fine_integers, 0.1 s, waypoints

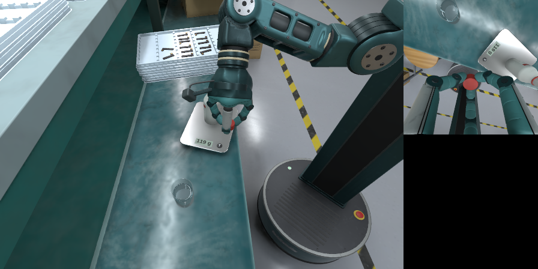R 410 -297 196, 0 0 -100, -82 -57 0, 22, tips 0 -18 151, 16 9 151, -19 11 153. Camera 691 -82 584, -42 -47 -77, -71 70 -4
41041,-29717,19597,-27874,14480,24,2234,0,-1840,15140,1554,897,15084,-1911,1103,15255

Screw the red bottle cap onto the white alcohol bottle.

41022,-29703,19739,-27873,14476,23,798,0,61,14143,-749,-347,13631,760,-459,13485
